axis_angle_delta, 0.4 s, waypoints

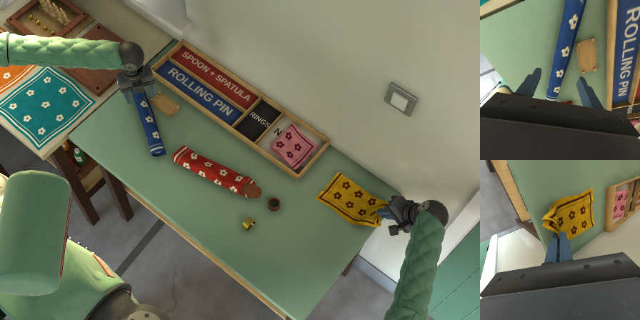R 865 -431 75, 0 60 -80, 0 80 60, 2. L 680 408 131, 0 -1 -100, 86 -50 0, 70. Base. Camera 16 -562 1809, 36 30 -88, 64 -77 0

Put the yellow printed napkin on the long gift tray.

right position: 0.2 6.8 2.8; rotation: -1.00 -0.01 0.01 26.9; gripper: 0.0
left position: 0.0 0.0 0.0; rotation: -0.96 -0.29 0.03 0.1
base: 0.0 0.0 0.0
